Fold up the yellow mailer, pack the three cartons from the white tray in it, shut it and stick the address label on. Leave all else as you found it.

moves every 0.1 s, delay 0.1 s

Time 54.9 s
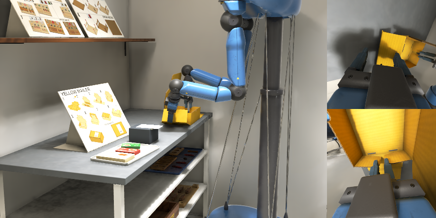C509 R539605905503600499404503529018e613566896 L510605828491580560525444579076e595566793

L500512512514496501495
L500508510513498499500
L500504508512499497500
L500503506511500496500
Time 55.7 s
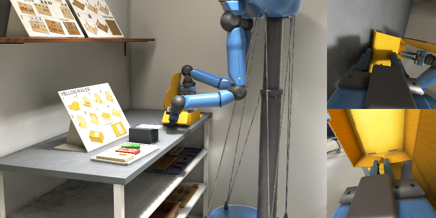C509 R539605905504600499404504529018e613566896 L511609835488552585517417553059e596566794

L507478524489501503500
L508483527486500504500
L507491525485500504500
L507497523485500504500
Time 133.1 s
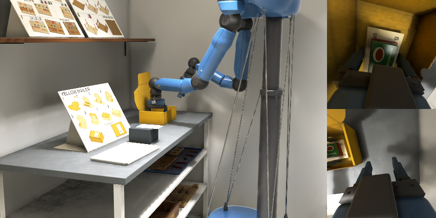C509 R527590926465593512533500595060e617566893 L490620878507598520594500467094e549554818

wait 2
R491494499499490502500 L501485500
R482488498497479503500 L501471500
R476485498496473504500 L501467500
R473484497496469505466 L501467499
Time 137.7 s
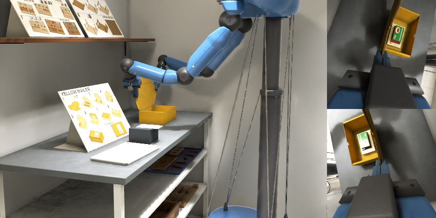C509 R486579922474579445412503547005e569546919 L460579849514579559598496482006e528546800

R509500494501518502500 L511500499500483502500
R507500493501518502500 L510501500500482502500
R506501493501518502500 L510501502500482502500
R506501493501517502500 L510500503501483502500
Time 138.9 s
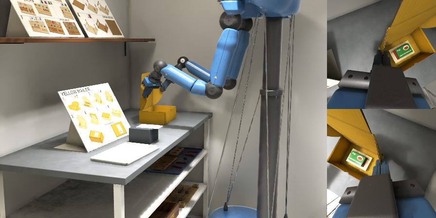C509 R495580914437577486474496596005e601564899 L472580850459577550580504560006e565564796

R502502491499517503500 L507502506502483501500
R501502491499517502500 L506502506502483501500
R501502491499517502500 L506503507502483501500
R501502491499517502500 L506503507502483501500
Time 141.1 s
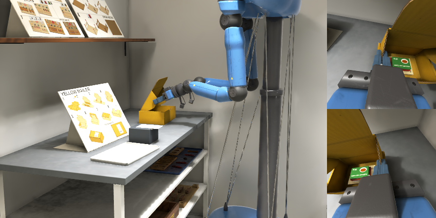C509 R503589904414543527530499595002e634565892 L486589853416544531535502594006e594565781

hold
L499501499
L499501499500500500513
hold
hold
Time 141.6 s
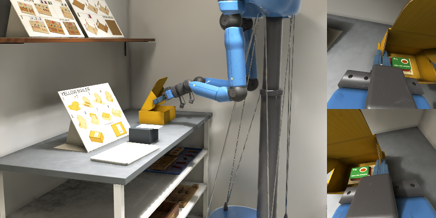C509 R503589904414543527530499595002e633565892 L485589853416544531535502594006e594565781

hold
L500500500
L513494495500500499500
L530486489499500499481
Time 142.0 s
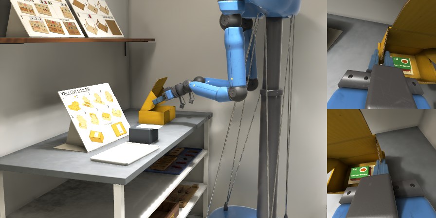C509 R503589904414544527530499595002e633565892 L486589853416544531535502594019e594565781

L536480488499500498500
R500504500 L531476492499500496500
L520472503497499491500
L510468513496499487500
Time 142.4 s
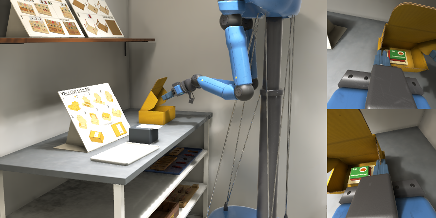C509 R503589904414544527530499595002e633565892 L498582848417547530535502594003e601563772

L503465521495499484500
L499464524495498483500
L495464526495498483500
L491466527495499483500
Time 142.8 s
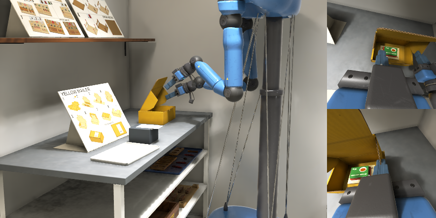C509 R503589904414544527530499595002e633565892 L503566856430567525533500594000e587566787

L489470524496499485500
L490474520498499489500
L493484512499499494500
L496494504
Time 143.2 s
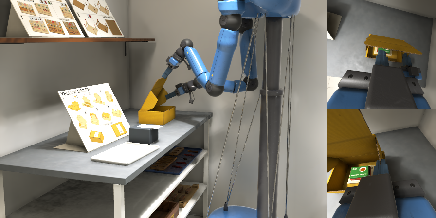C509 R503589904414544527530499596002e633565892 L499553866445581519532499595000e567562811

hold
hold
hold
hold
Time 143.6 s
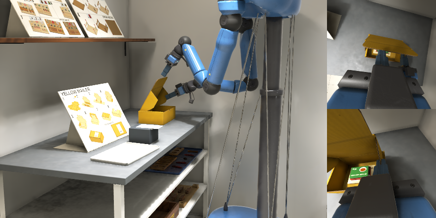C509 R503589904414544527530499595002e633565892 L498551867447582519531499595000e564561814

hold
L498501501
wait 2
L495504500500501499500
L492508501499501498500
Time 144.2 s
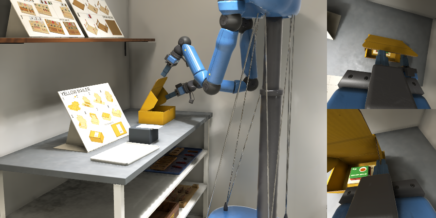C509 R503589904414544527530499595002e633565892 L498551867446582519531499595000e564561814

L491508501
L492507500499500499500
L496507499499500499500
L501507499
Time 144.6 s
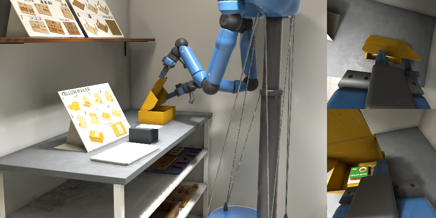C509 R503589904414544527530499595002e633565892 L495555867449584518532499595000e563561814

L507510498499500499500
L511514497499500498500
L511517497
L509518497500501498500
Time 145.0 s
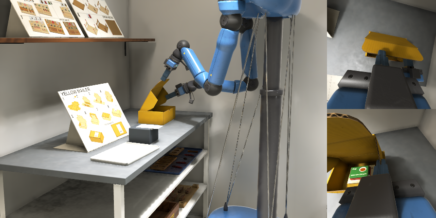C509 R503589903414543527530499595002e633565892 L498558866450585517532500595000e566562811

L507519498499501498500
L505518499499500498500
L502513500
R499503501500500497516
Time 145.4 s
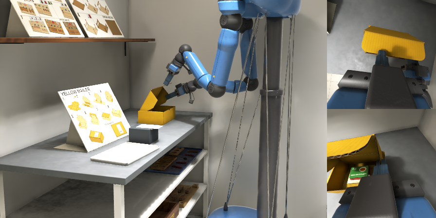C509 R503589903414543528530498595002e633565892 L502565865451586517532500595000e570564807

hold
hold
hold
hold
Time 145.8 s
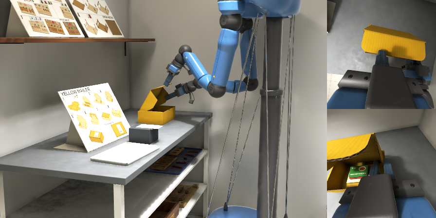C509 R503590904415545527530498595018e633565892 L502565865452586517532500595000e571564806

hold
R503499500
R517491497
R530484495
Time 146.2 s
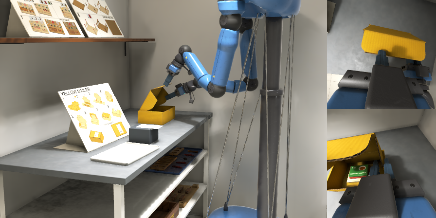C509 R505589903415545528530498595018e633565892 L502565865452586517532500595000e570564806

R530483503
R523487516500500499500
R514491525498498493500
R505494527496495486482
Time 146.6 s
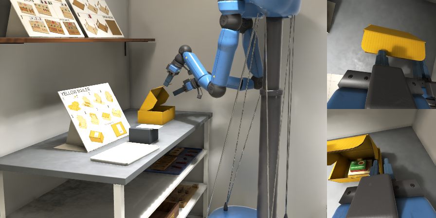C509 R517583907416548527529497596018e645563893 L502565865451586517532500595000e570564806

R489496523496492482500
R475498518495490480500
R464499516494490477500
R459500515494489475500
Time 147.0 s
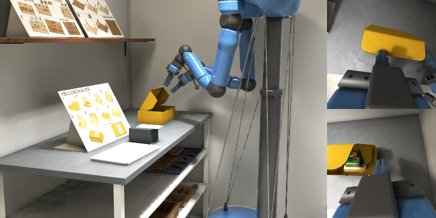C509 R511581917430570513516498599000e629566889 L502565865452586517532500595000e570564806

R458500513494489475500
R460499509494489475500
R467500499495491478500
R475501488496492481500
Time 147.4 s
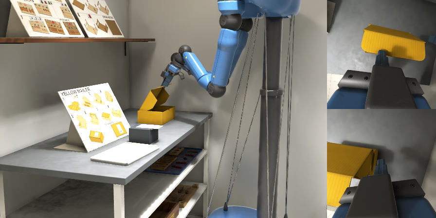C509 R492581921460592496500505600000e590561901 L502565865452586517532500595000e571564806

R482503477496492482500
R486503470496493484500
R485504463498496491500
R482506457499499497500
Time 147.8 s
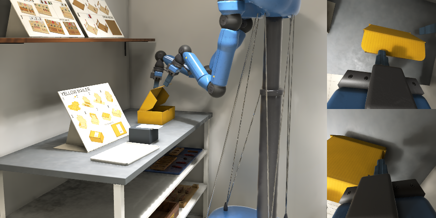C509 R484582910485598487491512599000e569550903 L502565865452586517532500595000e570564806

R481507453
R481506453
R481506454
R482508458
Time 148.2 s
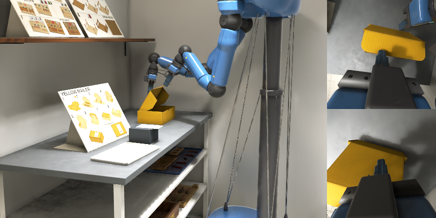C509 R476585890487598487490512599000e562546895 L502565865452586517532500595000e570564806

R487512470
R493514483
R497509494
R499502499
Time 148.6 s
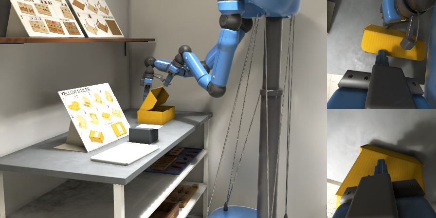C509 R471590878487598487491512599000e558543889 L502566865452586517533500595000e570564806

hold
hold
R500503500500501501500
R501505501 L500503500
R501508501 L505513498501501502500
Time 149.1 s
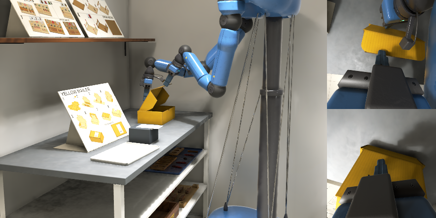C509 R471591878485598487491512599000e559543889 L502565865452586517532500595000e571564806

R501510501 L509524497501501504500
R501511500 L508530497502501506500
R501511500 L505531498503500509500
R500511501 L501530500503500510500
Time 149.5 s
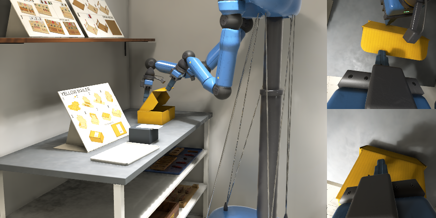C509 R471592878485598486491512599000e559543889 L505572864448584518533500594000e578566798

R500511501 L499529501503500510500
R500510501 L497528501503500508500
R500510501 L496525502502500505500
R500510501 L494522502
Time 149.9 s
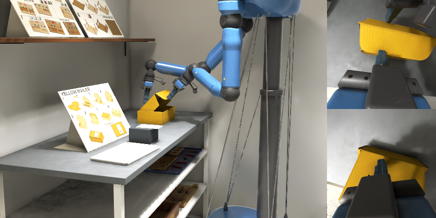C509 R471595878485598486491513599000e559544889 L506586863436574523533500594000e586566787

R501509501 L493521502
R502507500 L492519503
R502507500501500499500 L492515503
L492510503
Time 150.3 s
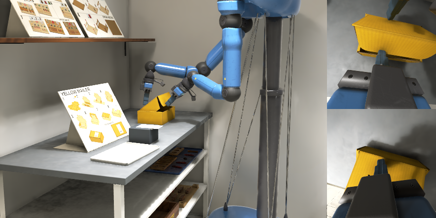C509 R471597878485598486491512599000e560544889 L504595864435572523533500594000e587566786

R502507500501500498500 L491506503
R502510500502500498500
R502512500503500498500 L496500501
R501514500504500498500
